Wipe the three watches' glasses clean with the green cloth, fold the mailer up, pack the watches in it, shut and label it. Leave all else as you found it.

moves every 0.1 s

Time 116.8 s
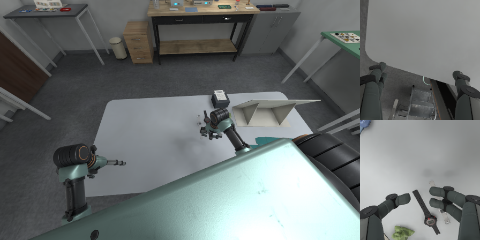C557 R549681335500600501406500533032t500475630i512524631m488524630e581625262 L409660282500600500594500533126t500575645i512426647m488426647e426628209 E480557

R517502451499519500500
R518503450499520500500
R518503450500520500500
R517503450500520501500
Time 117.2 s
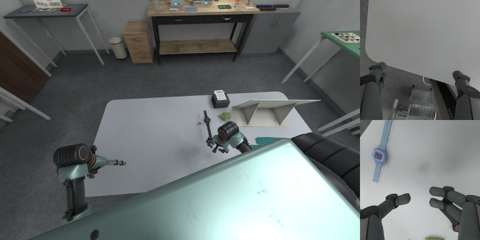C556 R557682312500600500420500561032t500475630i512524631m488524630e595618246 L409660282500600500594500533126t500575645i512426647m488426647e426628209 E480557

R517503450500519501500
R517502450500519500500
R518502450500520500500
R517503451500520500500
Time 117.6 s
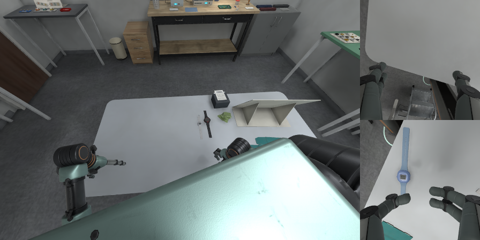C556 R564683292500600501440500580032t500475630i512524631m488524630e609603233 L409660282500600500594500533126t500575645i512426647m488426647e426628209 E480557

R516503454499518500500
R510501470499512500500
hold
hold
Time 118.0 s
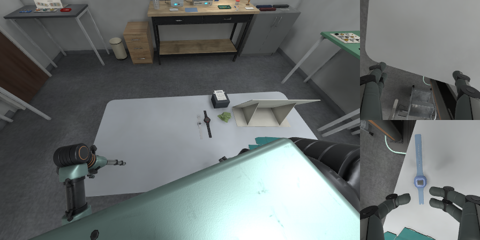C556 R567684282500600500452500588032t500475630i512524631m488524630e614593228 L409660282500600500594500533126t500575645i512426647m488426647e426628209 E480557

hold
hold
hold
R493514495
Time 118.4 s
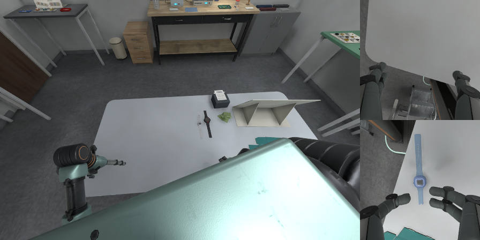C556 R567684282500600500452500588032t500475630i512524631m488524630e614593227 L409660282500600500594500533126t500575645i512426647m488426647e426628209 E480557

R486528491
R481534488
R483533489
R489529493
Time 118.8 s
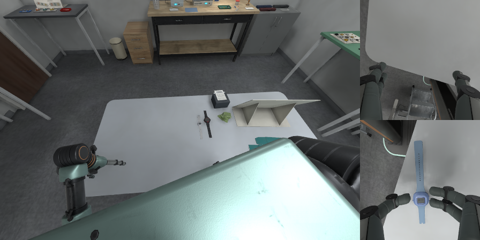C556 R561696279500600500452501588032t500475630i512524631m488524630e595604215 L409660282500600500594500533126t500575645i512426647m488426647e426628209 E480557

R495525497
R499520500
R500515500
R501508500
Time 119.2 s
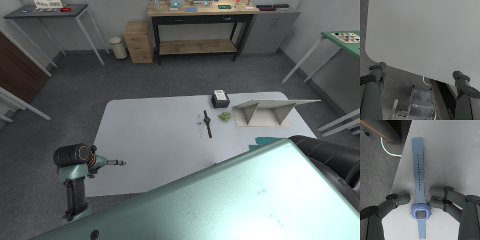C556 R560706278500600499452501588032t500475630i512524631m488524630e588608214 L409660282500600500594500533126t500575645i512426647m488426647e426628209 E480557

hold
R500500499
Rt500503500i500497500m500497500
Rt500504500i500495500m500495500
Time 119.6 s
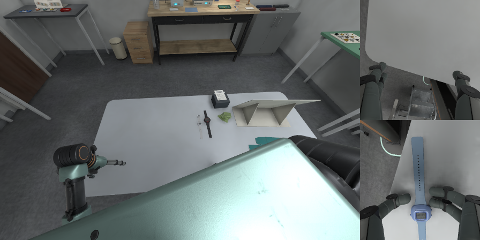C556 R560706278500600500452500588029t500476630i512523630m488522630e587609215 L409660282500600500594500533126t500575645i512426647m488426647e426628209 E480557

Rt500504500
Rt500503500i500495500m500495500
Rt500503500i500495500m500495500
Rt500503500i500495500m500495500
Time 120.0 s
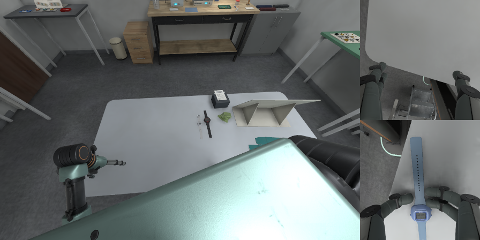C556 R560706278500600500452500588019t500480630i512517630m488517630e587609215 L409660282500600500594500533126t500575645i512426647m488426647e426628209 E480557

Rt500503500i500495500m500495500
Rt500504500i500495500m500495500
Rt500499500i500495500m500501500
Ri500495500m500501500
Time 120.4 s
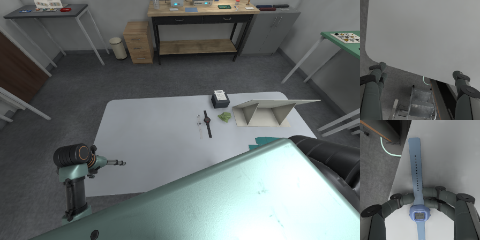C556 R560706278500600500452500588014t500481630i512511630m488515631e587609215 L409660282500600500594500533126t500575645i512426647m488426647e426628209 E480557

Ri500495500
Rt500502500i500500499m500499500
Rt500505498i500500499m500497499
Ri500499499
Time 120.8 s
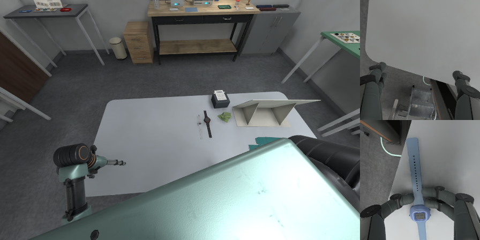C556 R560706278500600500452500588013t500482630i512511631m488514631e587609215 L409660282500600500594500533126t500575645i512426647m488426647e426628209 E480557

Rt500505498i500497499m500497499
hold
hold
hold
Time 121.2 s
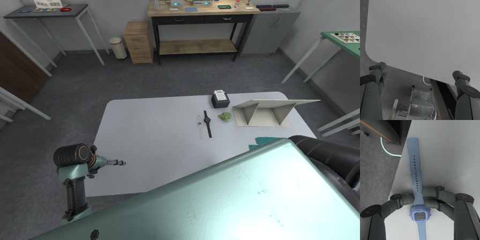C556 R560706278500600500452500588013t500482630i512511631m488514631e587608215 L409660282500600500594500533126t500575645i512426647m488426647e426628209 E480557

hold
hold
hold
hold
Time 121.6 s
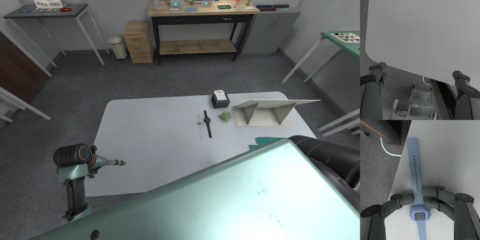C556 R560706278500600500452500588013t500482630i512511631m488514631e587608215 L409660282500600500594500533126t500575645i512426647m488426647e426628209 E480557

hold
hold
hold
hold
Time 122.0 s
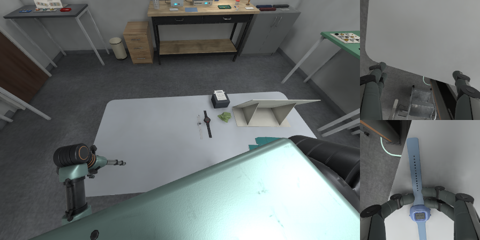C556 R560706278500600500452500588013t500482630i512511631m488514631e587608215 L409660282500600500594500533126t500575645i512426647m488426647e426628209 E480557

Ri500496498m500496498
R500499500t500507497i500494497m500494498 L500500501
R500496500t500509496i500493496m500493497
R500492500t500508496 L500499500
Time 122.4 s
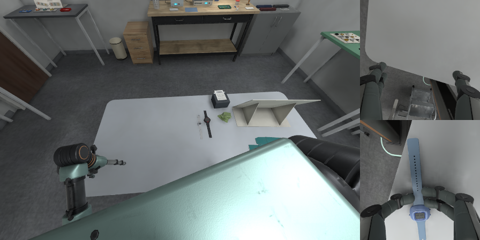C556 R560706278500600500452500588013t500482630i512510631m488514631e588608215 L409660283500600500594500533126t500575645i512426647m488426647e426628210 E480557

R500489500t500507497i500494497m500495498
R500488500
R501484500
R501478500
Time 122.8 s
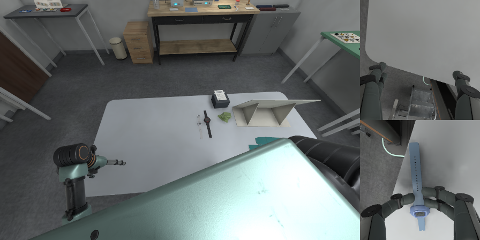C556 R560699278500600500452500588013t500482630i512511631m488514631e590606214 L409660282500600500594500533126t500575645i512426647m488426647e426628209 E480557

R500467500
R500458500
R500453499
R500454499t500507496i500493496m500494497
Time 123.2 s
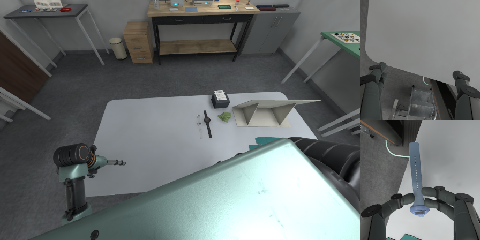C556 R560682278500600500452500588013t500482630i512511631m488514631e600600215 L409660282500600500594500533126t500575645i512426647m488426647e426628209 E480557

R500471499t500508496m500493497
R500489500t500509495i500492495m500492496
R500499500500500500500
Rt500506497i500494497m500494497
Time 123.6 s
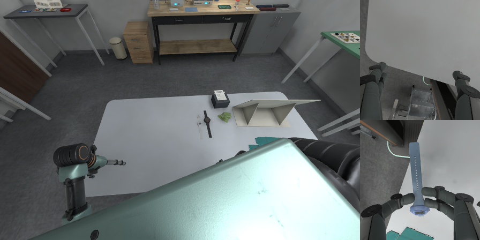C556 R560677278500600500452500588013t500482630i512511631m488514631e605596217 L409660282500600500594500533126t500575645i512426647m488426647e426628209 E480557

hold
hold
Ri500494496
R501499503500499500500
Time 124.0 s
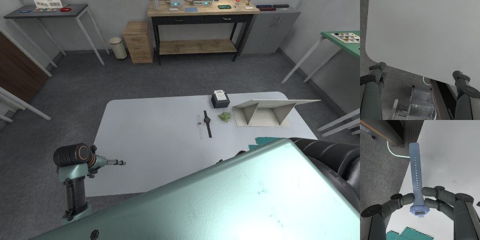C556 R560677278500600500452500588013t500482630i512511631m488514631e605596217 L409660282500600500594500533126t500575645i512426647m488426647e426628209 E480557

R503501521500493500500
R505502541500487500500
R506503554500483500500
R507503556500482500500
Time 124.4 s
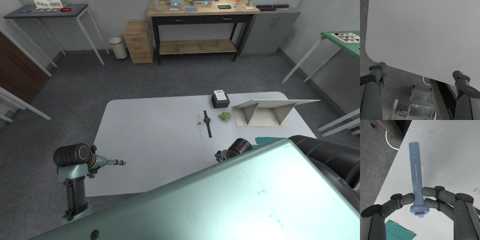C556 R562679295500600500436500577013t500482630i512510631m488514631e610601232 L409660282500600500594500533126t500575645i512426647m488426647e426628209 E480557

R506503556500482500500 L500500500
R506503553500483500500
R506503553501483500500
R506502552501483500500
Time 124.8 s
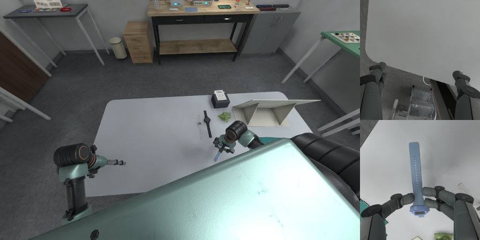C556 R565680317500600500420500559013t500482630i512510631m488514631e609608250 L409660282500600500594500533126t500575645i512426647m488426647e426628209 E480557

R506502554501482500500
R506503554500482500500
R506503553500483500500t500507496
R506503554501483500500t500508496i500493496
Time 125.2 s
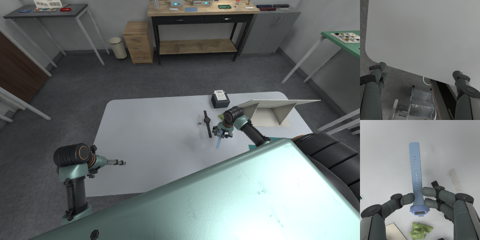C557 R568682339500600499407500538013t500482630i512511631m488514631e601614265 L409660282500600500594500533126t500575645i512426647m488426647e426628209 E480557

R506502552501483500500m500493496
R507502553501482500500t500509495i500492495
R506502554501482499500
R506503552501482499500
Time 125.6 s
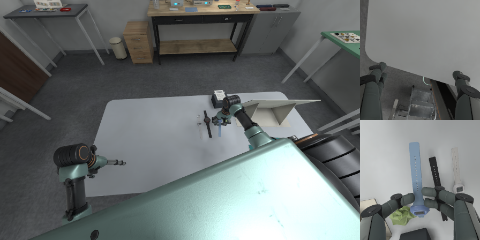C557 R571683361500600499401500514013t500482630i512510631m488514631e590617282 L409660282500600500594500533126t500575645i512426647m488426647e426628209 E480557

R505508542501484500500
R505514528501487500500
R503519509501492499500
R502521494501497499500
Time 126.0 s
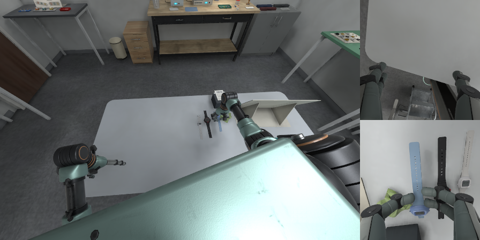C557 R572690370500600499400500498012t500482630i512510631m488514631e582616293 L409660282500600500594500533126t500575645i512426647m488426647e426628208 E480557

R501522485
R501521485t500506497i500494497m500495498
R500520487
R500517491
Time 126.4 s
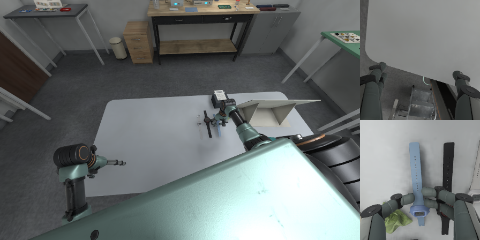C557 R573698366500600500400500498013t500482630i512510631m488514631e581618290 L409660282500600500594500533126t500575645i512426647m488426647e426628209 E480557

R500516492i500494496
R500514493
R500509494
hold
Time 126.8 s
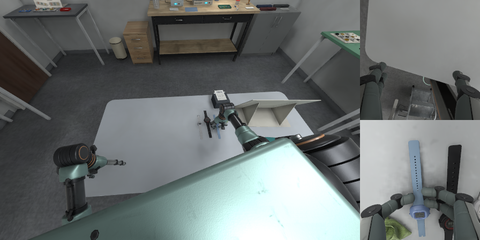C557 R573704363500600500400500498012t500482630i512510631m488514631e579619288 L409660282500600500594500533126t500575645i512426647m488426647e426628209 E480557

hold
R500499499
hold
hold
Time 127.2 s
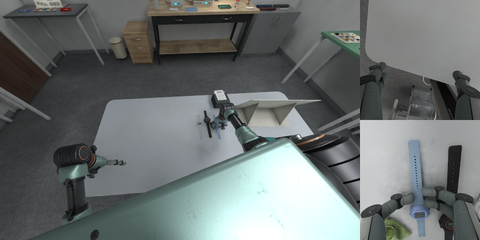C557 R573704363500600500400500498012t500482630i512510631m488514631e580619288 L409660282500600500594500533126t500575645i512426647m488426647e426628209 E480557

hold
hold
Rt500503498i500497498m500497499
Rt500499500i500499500m500499500
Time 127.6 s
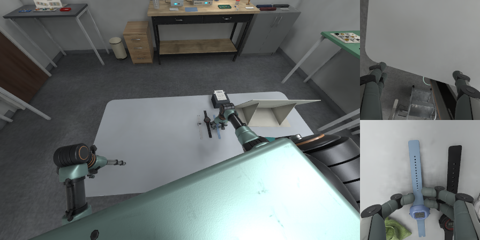C557 R573704363500600500400500498013t500482630i512510631m488514631e579619288 L409660282500600500594500533126t500575645i512426647m488426647e426628209 E480557

Rt500498500i500502500m500502500
Rt500497500i500503500m500504500
Rt500496500i500505500m500505500
Rt500491500i500514500m500510500
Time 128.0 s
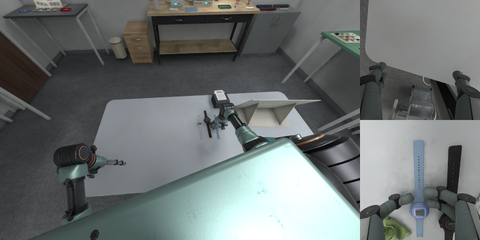C557 R573704363500600500400500498020t500478630i512514631m488518631e580619288 L409660282500600500594500533126t500575645i512426647m488426647e426628209 E480557

Rt500494500
hold
Rt500500499
hold
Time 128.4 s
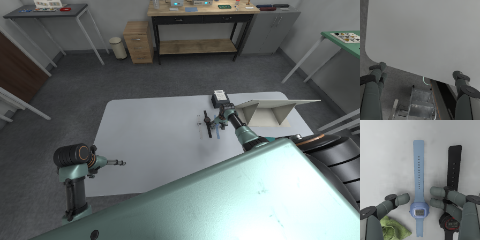C557 R573704363500600500400500498034t500474630i512525631m488525631e580619288 L409660282500600500594500533126t500575645i512426647m488426647e426628209 E480557

hold
hold
hold
hold
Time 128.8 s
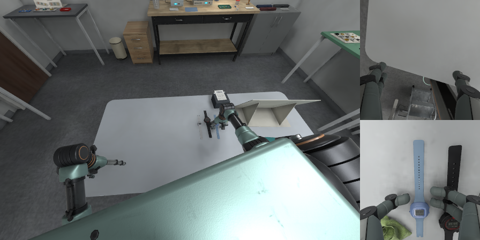C557 R573704363500600500400500498034t500474629i512525631m488525631e580619288 L409660282500600500594500533126t500575645i512426647m488426647e426628209 E480557

hold
hold
R500493499
R500483499
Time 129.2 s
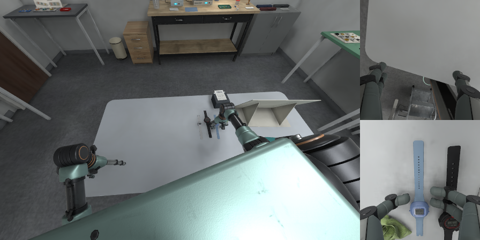C557 R573702363500600500400500498034t500474629i512526631m488525631e580619288 L409660282500600500594500533126t500575645i512426647m488426647e426628209 E480557

R500472499
R500463499
R500456499
R501450500
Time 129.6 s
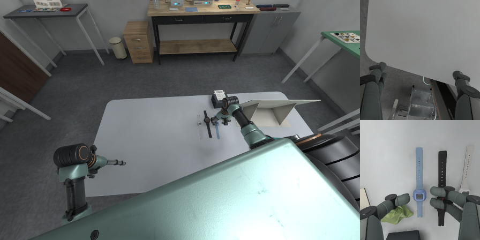C557 R573687363500600500400500498034t500474629i512526631m488525631e586618286 L409660282500600500594500533126t500575645i512426647m488426647e426628209 E480557

R500458499
R500477499
hold
hold
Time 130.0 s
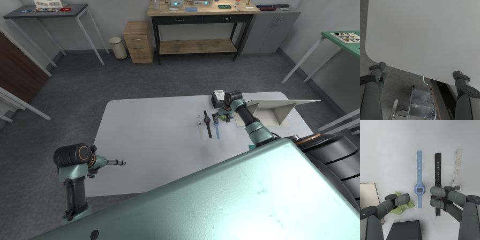C557 R573679363500600500400500498034t500474629i512526631m488525631e591615286 L409660282500600500594500533126t500575645i512426647m488426647e426628209 E480557

hold
hold
hold
hold
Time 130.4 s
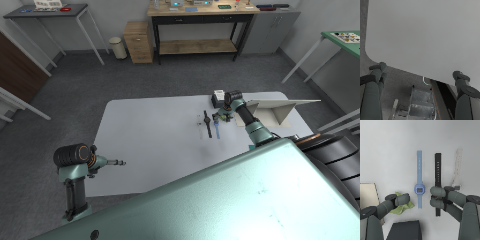C557 R573679363500600500400500498034t500474629i512526631m488525631e591615286 L409660282500600500594500533126t500575645i512426647m488426647e426628209 E480557

hold
hold
hold
hold
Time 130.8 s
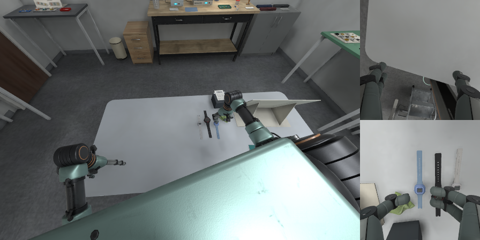C557 R573679363500600500400500498034t500474629i512526631m488525631e591615286 L409660282500600500594500533126t500575645i512426647m488426647e426628209 E480557

hold
hold
R497496495497506503500t500492501i500507500m500508500 L506500503503507499500t500492500i500509500m500509500
R495494491493512506500t500489507i500515512m500516512 L512501507507514497500t500488500i500512500m500512500
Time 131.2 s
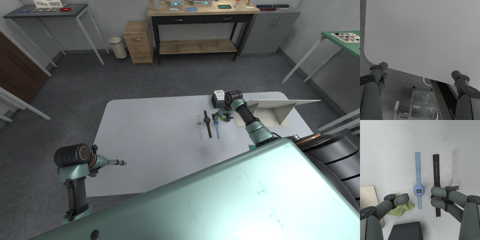C557 R572678362497600497400497504042t500470630i512529632m488529632e591615286 L411660283501600503596498527122t500570646i512432647m488432647e427628209 E480557

R495493489491514508500t500482515i500520515m500521515 L515502510508517496500t500489500i500511500m500511500
R495494489491514509500t500483514m500515512 L515502510508517496500t500491500i500511500m500511500
R495494489491515509500i500508505m500507505 L515502510508517496500t500493500i500511500m500511500
R495494489490515508500 L515501510509517496500t500494500i500511500m500511500
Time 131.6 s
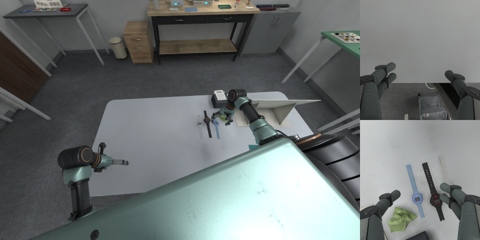C557 R569676358484598487404487525079t500451646i512548646m488548646e593613288 L417661288509599512600491502095t500558646i512446647m488446647e430628207 E480557

R494494488490515508500 L515502510509517496500t500494500i500504500m500504500
R495494488491514508500 L515502510508517496500t500494500i500504500m500504500
R495494487491514508500 L515502509508517496500t500497500i500500499m500500499
R495494488491515509500 L515501510509517496500t500495501i500508500m500508500
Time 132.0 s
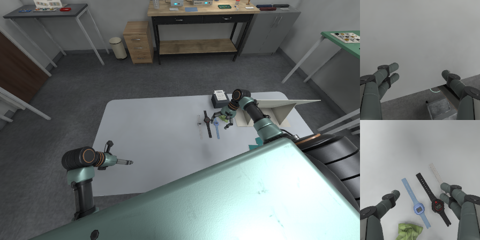C557 R567674353469593479413482546080t500451646i512548647m488548647e597611288 L424662292518596521596487477086t500553646i512450647m488450647e433629207 E480557

R495494488491515509500 L514502510508517496500t500500499i500502500m500502500
R495494488491514508500 L514502510508517496500t500499499i500502500m500502500
R495494488490514508500 L514502510509517496500t500485499i500510500m500510500
R494495488490514508500 L514502510509517496500t500498500i500499500m500499500
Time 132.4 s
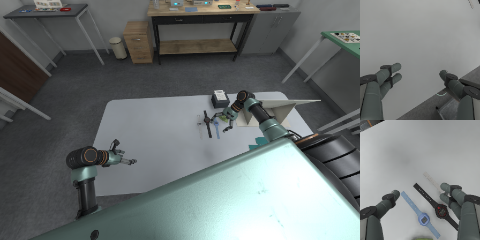C557 R564672349454585475427480565080t500451646i512548647m488548647e601608286 L430663297529592526587486453070t500544646i512457647m488457647e434629208 E480557

R495495487491515509500 L515502510508517496500t500501500
R495494487491515509500 L515502511508517496500
R495494487491515508500 L515502511508517497500
R494494487491514508500 L514502510508517497500
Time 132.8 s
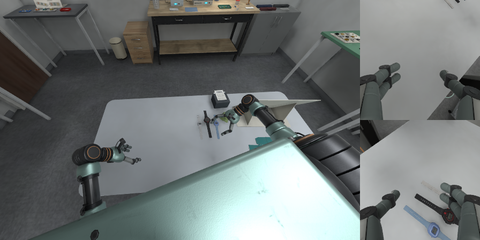C557 R562670344439576476445482581080t500451646i512548647m488548647e606606282 L437664302540588527572488432079t500549646i512453647m488453647e436629211 E480557

R494494487491514508500 L514502510508517496500
R494494487491515509500 L514502510509517496500
R494495487491515509500 L514502511509517496500
R495495488491514508500 L514502511508518496500
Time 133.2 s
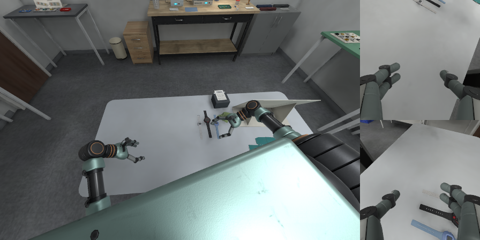C557 R560668340427566480463487592080t500451646i512548647m488548647e611603277 L442665306550582526555493417079t500549646i512453647m488453647e438630216 E480557

R497496492494508505500 L514502511508517496500
R498498497498503502500 L514502511508517496500
R499499499 L514502511508517496500
L514502511508517496500
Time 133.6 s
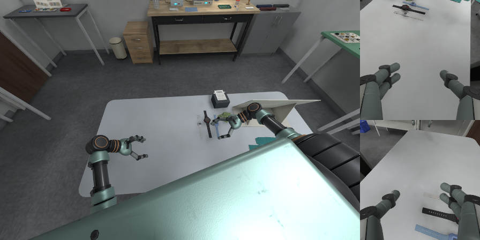C557 R558667338423562483470490595080t500451646i512548647m488548647e612602275 L448666311560577521533500406079t500549646i512453647m488453647e439630223 E480557

L515502511508517496500
L514501510508516497500
L508501505505510498500
L503500501502504499500
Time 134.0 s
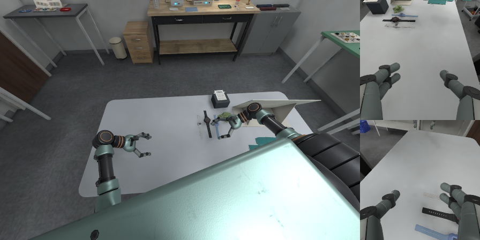C557 R559667338423561483470490595080t500451646i512548647m488548647e612602274 L454667315568572515512509401079t500549646i512453647m488453647e441629230 E480557

hold
hold
hold
hold
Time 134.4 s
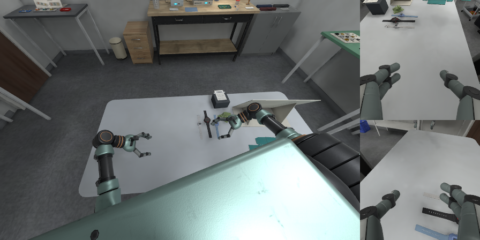C557 R559667338423562483470490595080t500451646i512548647m488548647e612602275 L454667315568572515512509401079t500549646i512453647m488453647e441629231 E480557

R499499499 L499500499
R498498498 L498500498
hold
hold
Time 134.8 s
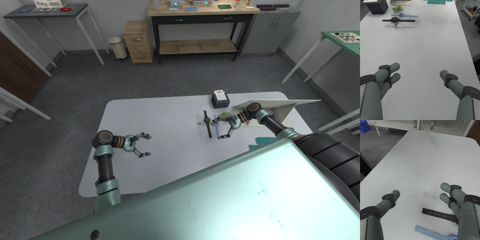C557 R558667338423562482470490595080t500451646i512548647m488548647e612602274 L454667315568572515512509401079t500549646i512453647m488453647e440629230 E480557

hold
hold
B499497499
B497490497
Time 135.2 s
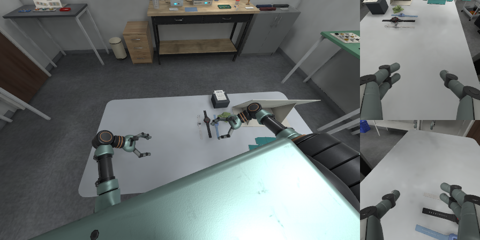C557 R559667338423562482470490595080t500451646i512548647m488548647e613602274 L454667315568572515512509401079t500549646i512453647m488453647e440629230 E480557

B494482495
B492475493
B490468491
B488461488
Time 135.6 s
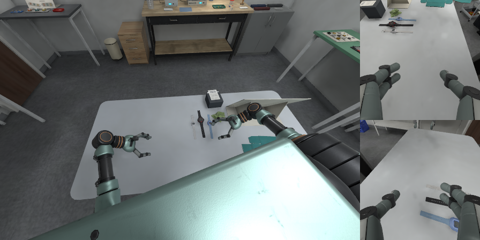C557 R559667338423562483470490595080t500451646i512548647m488548647e611602275 L454667314568572515512509401079t500549646i512453647m488453647e439629230 E480557

B485455487
B483450485
B482445484
B480439482
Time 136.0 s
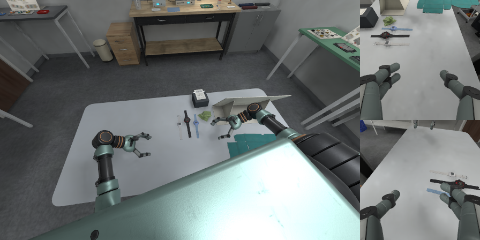C557 R559667338423562483470490595080t500451646i512548647m488548647e610602275 L454667314568572515512509401079t500549646i512453647m488453647e438629230 E480557

B479436481
B477432480
B477431480
B475427479
